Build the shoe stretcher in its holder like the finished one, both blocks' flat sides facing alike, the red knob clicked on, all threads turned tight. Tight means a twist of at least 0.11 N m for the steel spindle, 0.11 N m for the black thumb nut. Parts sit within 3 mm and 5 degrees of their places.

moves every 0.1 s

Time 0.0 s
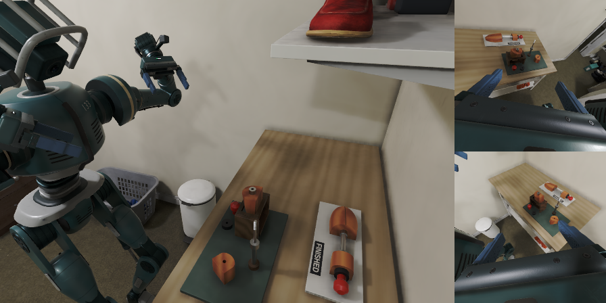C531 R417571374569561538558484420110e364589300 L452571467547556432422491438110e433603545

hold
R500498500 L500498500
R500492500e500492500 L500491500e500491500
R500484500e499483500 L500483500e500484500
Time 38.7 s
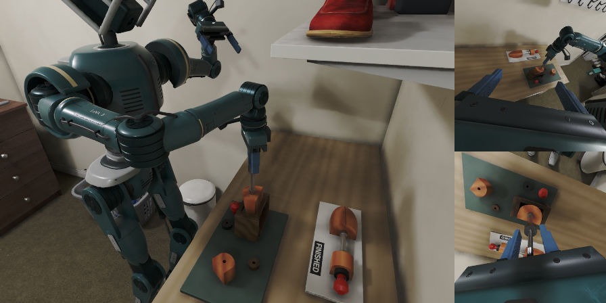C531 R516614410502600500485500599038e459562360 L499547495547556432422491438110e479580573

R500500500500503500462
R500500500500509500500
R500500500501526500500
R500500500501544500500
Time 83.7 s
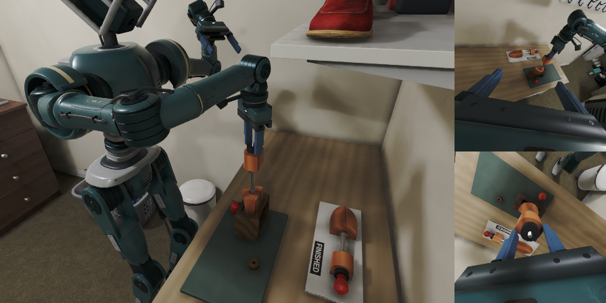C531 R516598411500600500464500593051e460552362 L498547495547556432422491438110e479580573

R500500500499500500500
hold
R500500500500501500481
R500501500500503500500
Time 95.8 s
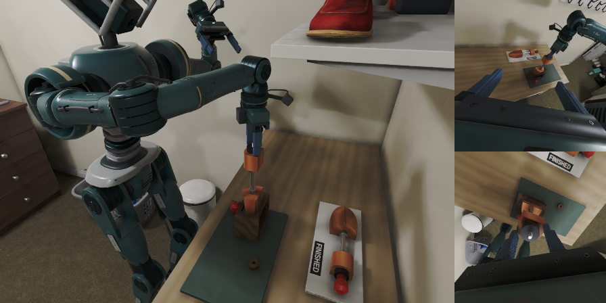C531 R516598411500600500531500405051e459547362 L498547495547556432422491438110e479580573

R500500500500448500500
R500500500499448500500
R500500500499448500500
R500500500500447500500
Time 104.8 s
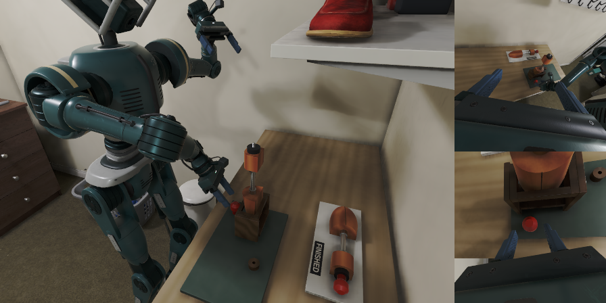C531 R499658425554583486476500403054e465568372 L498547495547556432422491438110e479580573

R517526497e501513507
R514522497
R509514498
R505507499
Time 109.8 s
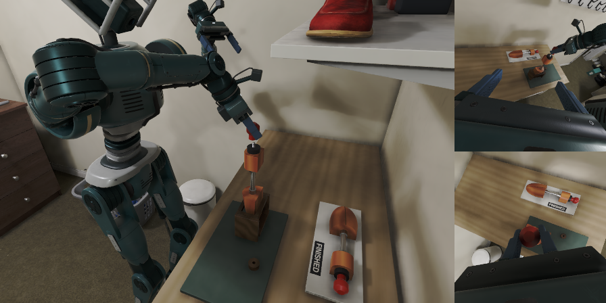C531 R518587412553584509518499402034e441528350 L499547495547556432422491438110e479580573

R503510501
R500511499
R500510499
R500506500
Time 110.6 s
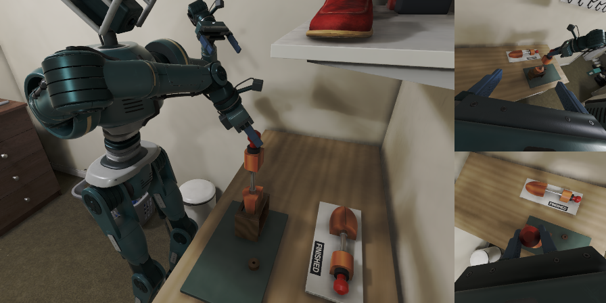C531 R519593412554584509518499402034e443531350 L498547495547556432422491438110e479580573

R500515500e502503501
R499519499
R499519499
R499520498
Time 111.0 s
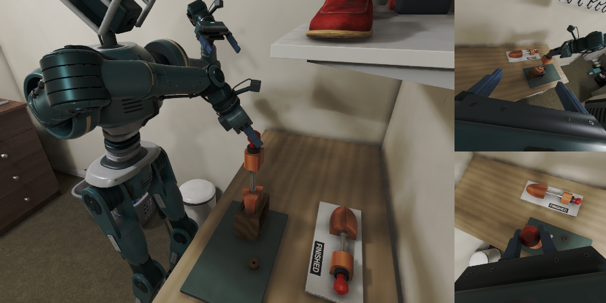C531 R519593412556582509519498402034e443531350 L498547495547556432422491438110e479580573

hold
hold
R499512498
R499505498
R500500499
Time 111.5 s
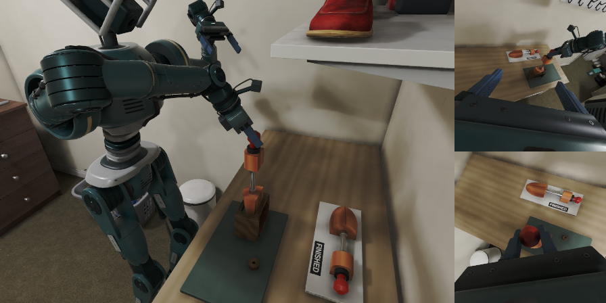C531 R519593412554583509518499402034e443531350 L499547495547556432422491438110e479580573

R500495499
R500493500
hold
hold
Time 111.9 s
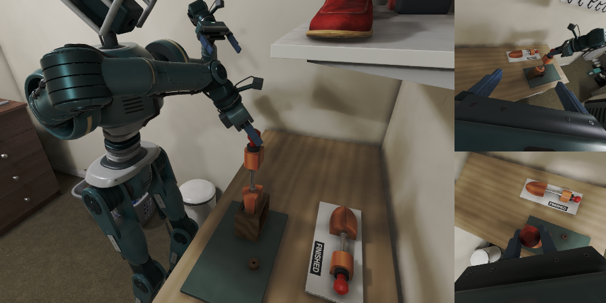C531 R519592412553584509518499402034e443530350 L499547495547556432422491438110e479579573

R500498500
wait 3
R500503500
R499507500
R499506500
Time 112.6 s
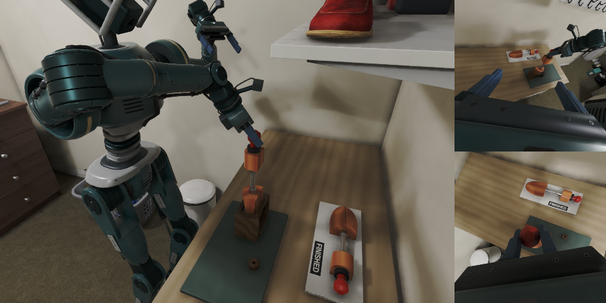C531 R519593412554584509518499402034e443531350 L499547495547556432422491438110e479580573

hold
hold
hold
R500502500500500501522
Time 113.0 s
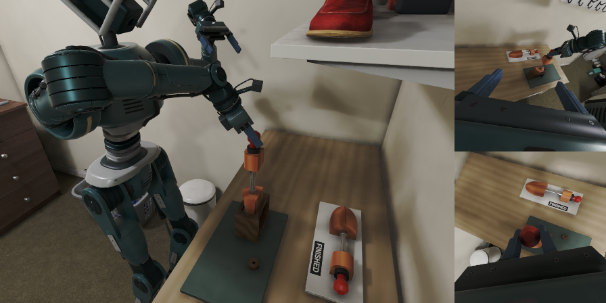C531 R519593412554584509518499402034e443531350 L498547495547556432422491438110e479580573

hold
R500501500
hold
hold
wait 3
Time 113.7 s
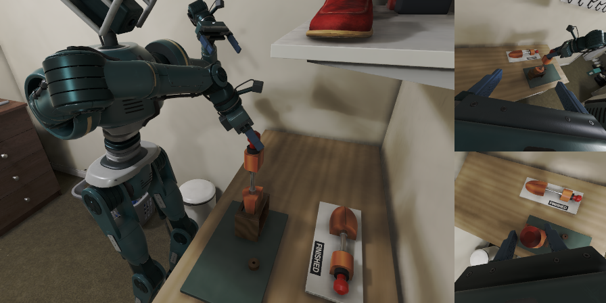C531 R519594412553584509518499402056e443531350 L499547495547556432422491438110e479580573

R496493499
R490485498
R482477496
R475472495e477483490
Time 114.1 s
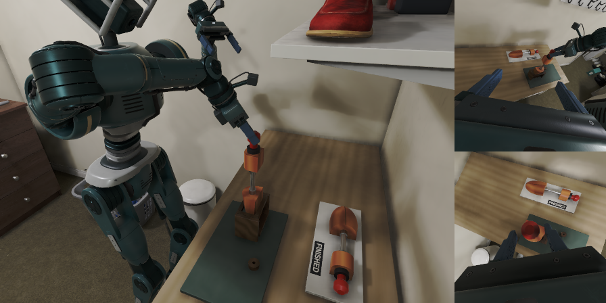C531 R514588411553584509518499402056e439528348 L499547495547556432422491438110e479580573

R466472494
R459475494
R459482493
R464489494
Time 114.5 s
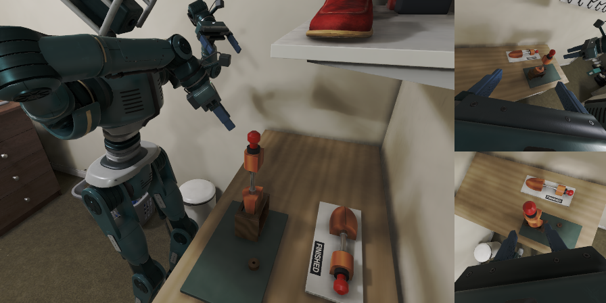C531 R497577409553584509518499402056e426522343 L498547495547556432422491439110e479580573

R475494497
R485497498
R493498499
R497500500
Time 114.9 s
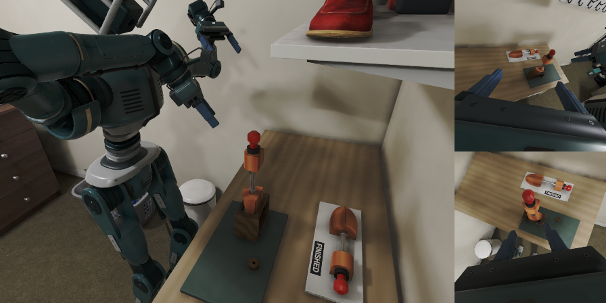C531 R489575408553584509518499402056e420522341 L498547495547556432422491438110e479580573

hold
R500500500
hold
hold
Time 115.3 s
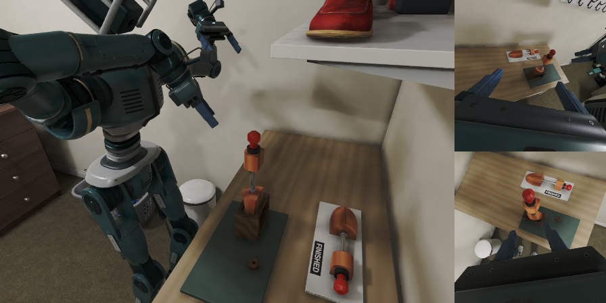C531 R489575409553584509518499402056e420522341 L498547495547556432422491438110e479580573

hold
hold
hold
hold
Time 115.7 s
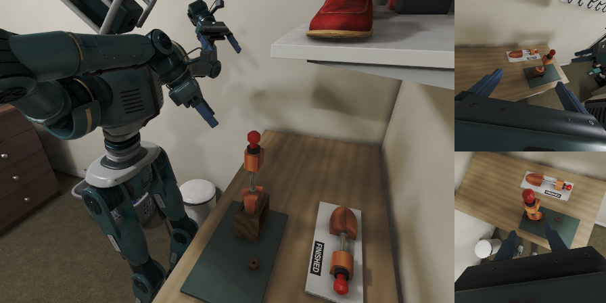C531 R489575409553584509518499402056e420522341 L498547495547556432422491438110e479580573

done
